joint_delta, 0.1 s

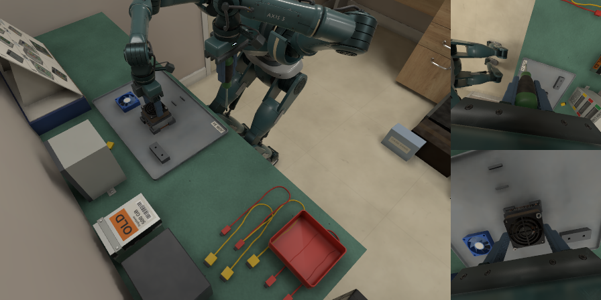R joints 104 -2 -102 58 -72 87 -123, 531 42 81, 1 0 -100, -1 100 0, 69. L joints 150 50 -119 103 129 -101 142, 376 252 269, 1 -1 -100, 100 9 1, 29. Torso joints 248. Base. Camera 769 726 778, -36 -45 -82, -77 64 -1

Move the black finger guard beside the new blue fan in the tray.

R502500501499501502500496 L500500500500500500500471 B500500500
